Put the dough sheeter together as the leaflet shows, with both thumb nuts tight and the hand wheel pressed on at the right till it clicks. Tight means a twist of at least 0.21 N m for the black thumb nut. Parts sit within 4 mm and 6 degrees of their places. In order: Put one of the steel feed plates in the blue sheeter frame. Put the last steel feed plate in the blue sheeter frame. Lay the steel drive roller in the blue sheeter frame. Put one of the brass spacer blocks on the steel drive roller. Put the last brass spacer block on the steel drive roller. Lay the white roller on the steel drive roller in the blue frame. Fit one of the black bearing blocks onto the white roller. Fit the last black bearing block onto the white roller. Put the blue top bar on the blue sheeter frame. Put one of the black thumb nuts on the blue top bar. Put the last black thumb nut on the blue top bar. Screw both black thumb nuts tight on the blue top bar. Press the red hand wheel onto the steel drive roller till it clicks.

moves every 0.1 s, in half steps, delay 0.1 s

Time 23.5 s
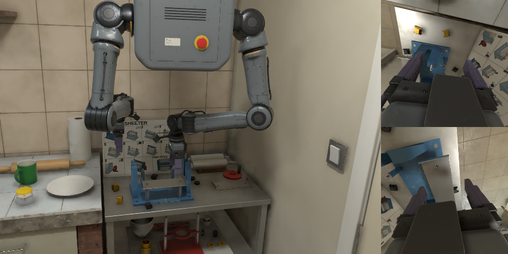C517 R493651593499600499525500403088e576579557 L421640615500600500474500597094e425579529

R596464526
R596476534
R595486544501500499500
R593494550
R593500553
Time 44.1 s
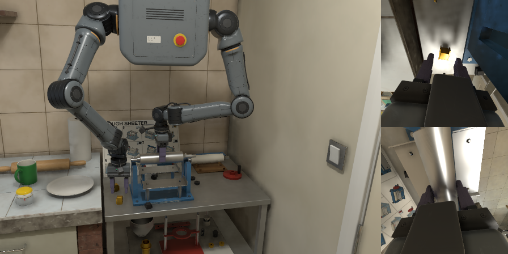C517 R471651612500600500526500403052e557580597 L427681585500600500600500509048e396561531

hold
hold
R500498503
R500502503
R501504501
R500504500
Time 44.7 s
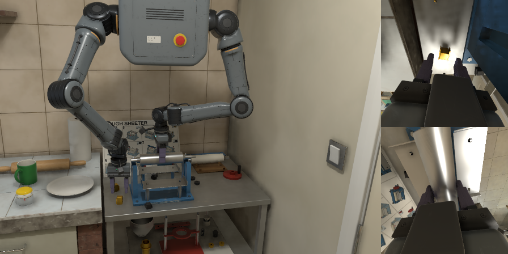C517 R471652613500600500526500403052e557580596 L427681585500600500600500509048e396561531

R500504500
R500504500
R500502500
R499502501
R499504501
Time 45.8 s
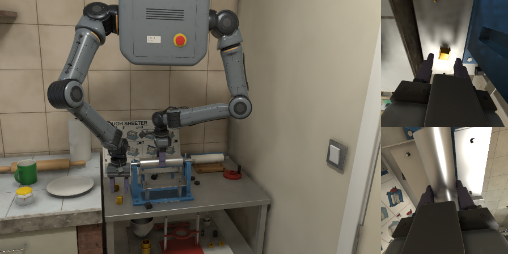C517 R471657613500600500526500403052e555580594 L427681585500600500600500509048e396561531

R501522501 L500526500
R500532500 L500530500
R500534500 L501526501
R500538500 L500522500
R500538500 L500516500
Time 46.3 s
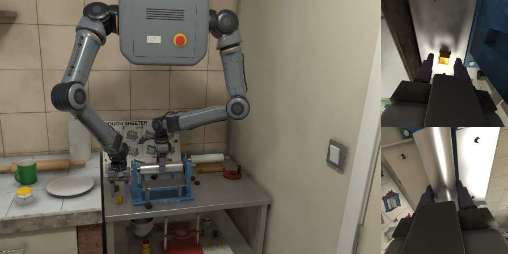C517 R471666613500600500526500403052e551580589 L427687585500600500600500509048e398564534

R500536500 L500508500
R499532501
R500526500
R501520499 L500500500
R500514500
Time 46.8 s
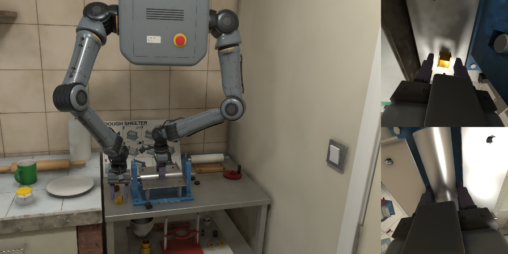C517 R471676613500600500526500403052e546581587 L427689585500600500600500509048e398565535

R500510503
hold
R500496500
hold
hold
R500502500500500500514 L500500500500500500460
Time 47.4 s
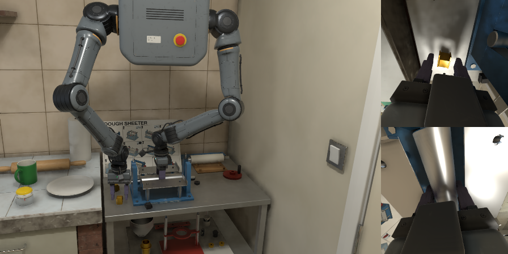C517 R471679613500600500526500403052e545581587 L427689585500600500600500509048e398565535

R500502500500500500504 L500500500500500500460
L500500500500500500460
hold
L499500501500500500460
hold
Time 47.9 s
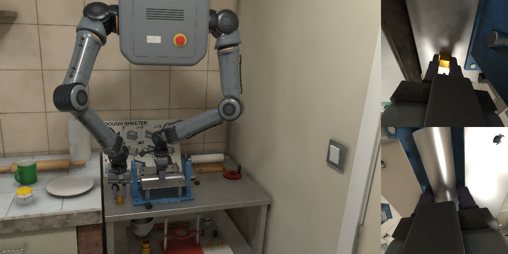C517 R471679613500600500526500403055e545581587 L428689585500600500600500509027e398565535

hold
hold
R500498500 L500486500500502500500
R501492499 L500462500500504500500
R501486499 L500440500500518500500
R501482499 L499426499500538500500e436472490
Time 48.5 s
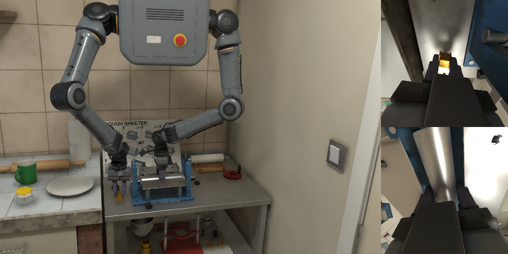C517 R471678613500600500526500403055e545581587 L428683585500600500600500506027e397563533

R500478500 L500422500500554500500
R500474500e516498506 L500420500500562500500
R500472500e516500509 L500422500500564500500
R500470500e514498508 L500424500500562500500
R500464500e516498506 L501430501500562500500
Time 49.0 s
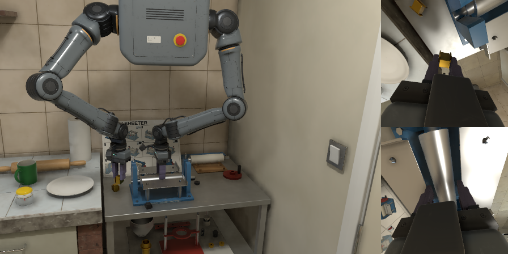C517 R471670612500600500526500403056e550580588 L427659585500600500586500449027e372554535

R503456503e520498511 L503440506500564500500
R509446511e527496514 L503448506499564501500
R518438522e533494517 L505456507500562500500
R530436533e540490513 L506466508500562500500
R540434542e544488505 L506472508500564500500
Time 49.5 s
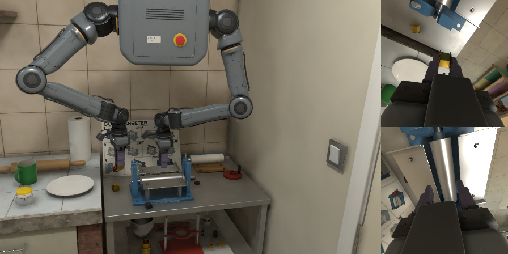C517 R475655617500600500526500403056e558579592 L428646586500600500541500409027e358553549

R549436550 L509478511500564500500
R555442556 L507484510500564500500
R559452563 L509490511500562500500
R564466567 L509494514500562500500
R566478570 L509498514500564500500
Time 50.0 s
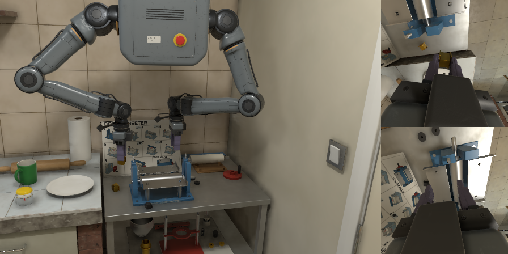C517 R490640633500600500526500403056e565575584 L431642589500600500481500402027e353554561

R569488572 L511500515500564500500
R570496575 L513502518500562500500
R570502575 L515504522500562500500
R571506574 L517506526500562500500
R569510572 L520508529500562500500
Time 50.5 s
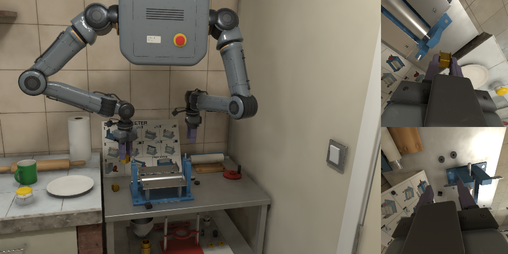C517 R510639652499600500526500403056e550576573 L434643595500600500428500430027e354558565

R565514568 L522510532500558500500
R558516561 L523512534500552500500
R547516552 L522510532499544499500
R536514541 L518510528499534499500
R522510526 L512508519500522500500
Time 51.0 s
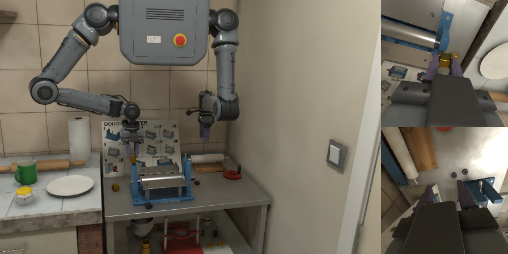C517 R524643667500600500526500403056e539579577 L440646603500600500405500468027e362564563

R509504511500500500500
hold
hold
hold
hold
hold
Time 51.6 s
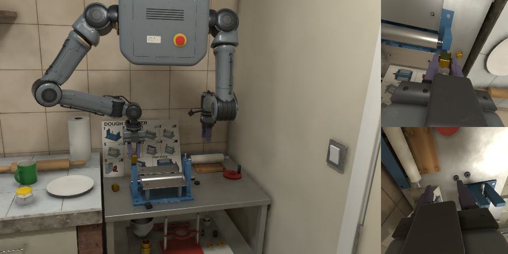C517 R526643669500600500526500403056e537580580 L441647605500600500403500474027e365566564

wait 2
L500502500
L501506499499500499500
L501510499497502500500
L500510497
L500510500500500500500
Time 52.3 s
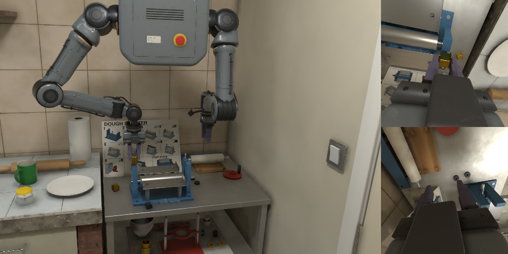C517 R526643669500600500526500403056e537580580 L441649604500600499403500475027e367567563

L499510501
L500510500
L500510500
L500508500
hold
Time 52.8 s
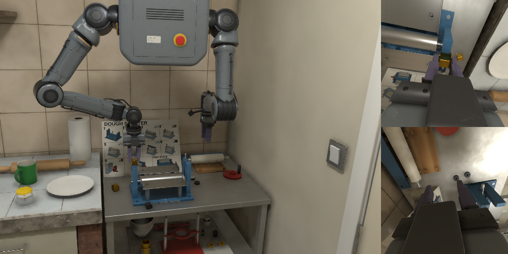C517 R526643669500600500526500403056e537580580 L441652604500600499403500474027e366567565

hold
hold
L500512500
L500526500
L501536501
L500540500e506508511
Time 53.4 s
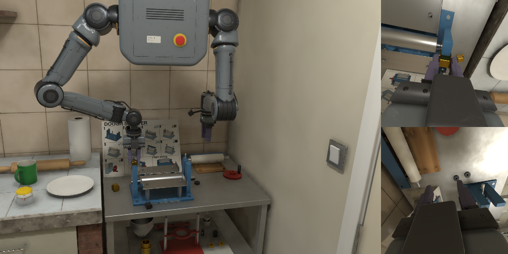C517 R526643669500600500526500403056e537580580 L441655604500600499403500474027e366568567

L500540500
L501536499
L500532503
L500526500
L501520499
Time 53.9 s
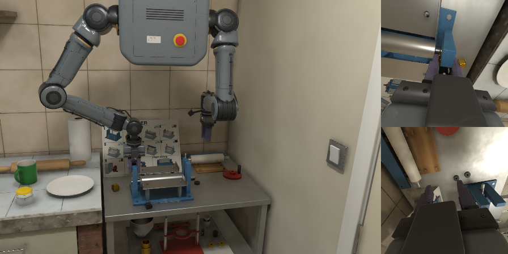C517 R526643669500600500526500403056e537580580 L441667604500600499403500474027e368570571

L500514500
L501508501
L500502500
hold
hold
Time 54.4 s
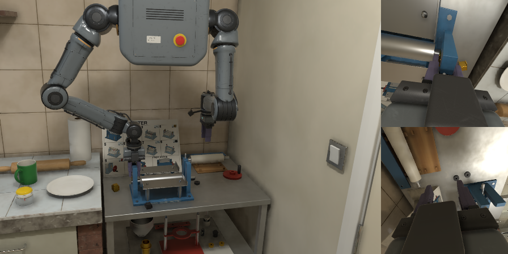C517 R526643669500600500526500403056e537580580 L441669604501600499403500474027e369571572

L500500500
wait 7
L500500500500500500521
hold
hold
hold
hold
hold
hold
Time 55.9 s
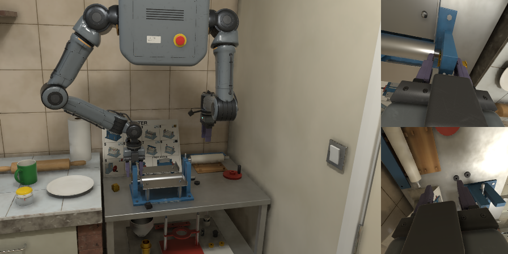C517 R526643669500600500526500403056e537580580 L441669604501600499403500474048e369571572

hold
L500494500
L500474500
L500452500
L500434500
L500422500
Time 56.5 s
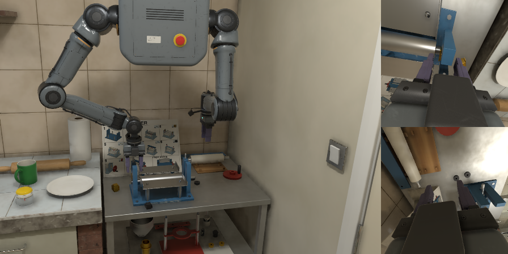C517 R526643669500600500526500403056e537580580 L441659604501600499403500474048e366569569

L500422500
L500430500
L500444500
L500460500
L500480500
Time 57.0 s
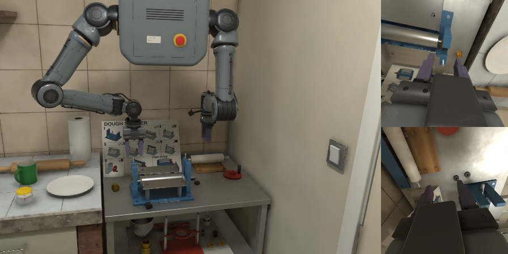C517 R526643669500600500526500403056e537580580 L441642604501600499403500474048e369566557

hold
hold
hold
hold
B504497500
B514490500
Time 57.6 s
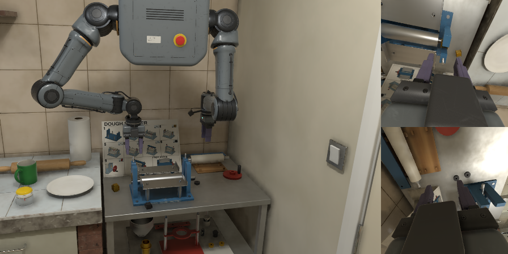C517 R526644669500600500526500403056e537580580 L441641604500600499403500474048e369566557

B527480500
B537473500
B540471500
B537473501
B528479501
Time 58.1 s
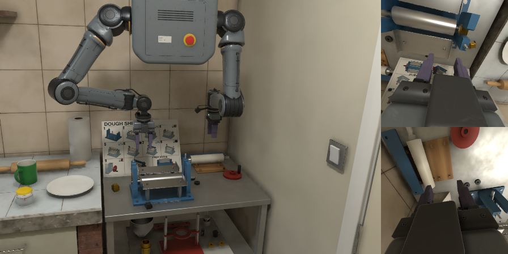C517 R537643690500600500526500403056e548580600 L452641625501600499403500474048e380566577

B516489500
hold
hold
hold
hold
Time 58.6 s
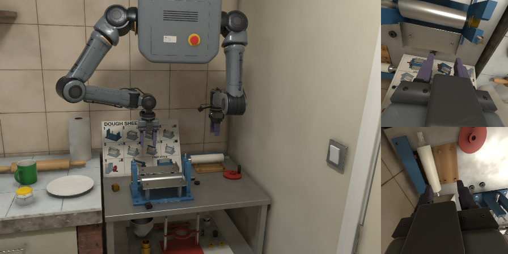C517 R539644693500600500526500403056e550580605 L454641629500600499403500474048e382566581

hold
hold
L478500491500496500500
L454500482500490500500
L434500472500486500500
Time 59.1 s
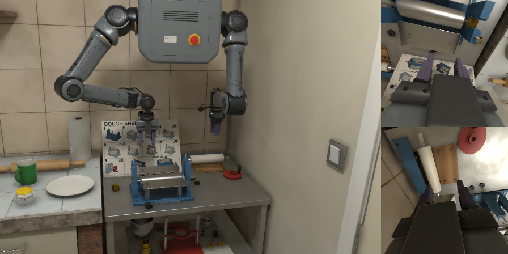C517 R539643694500600500526500403056e550580605 L451641628501600499404500472048e381565581

L424500468500486500500
L415502465501484501500
L411510464501482501500
L412526465500480500500e441430505
L424544468500480500500e466450499
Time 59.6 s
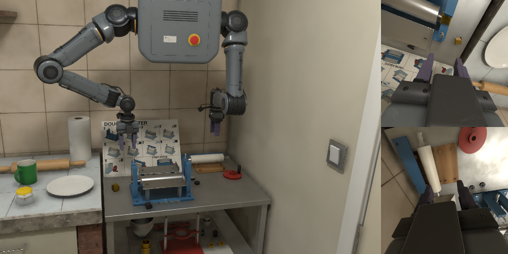C517 R539644694500600500526500403056e550580605 L426644618500600499410500456048e360543579

L444566475500484500500e490484496
L460584485501486501500e514514494
L480592492501488501500e531538490
L493592496500492500500e539548493
L499584499500494500500
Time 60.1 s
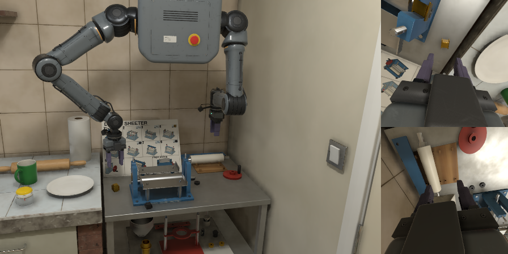C517 R539644694500600500526500403056e550580605 L417667614500600500417500445048e364548578

L499572501500494500500
L500558500500494500500
L501542499
L500522500
hold
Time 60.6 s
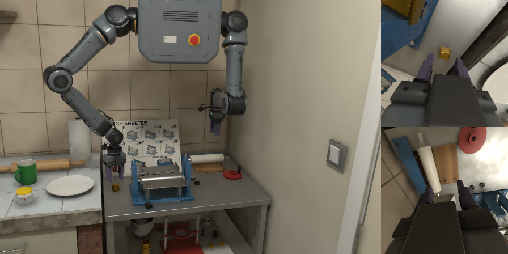C517 R539643694500600500526500403056e550580605 L417681614500600500419500442048e371556579

hold
hold
hold
L500512500500498500500
L500524500
L501528499
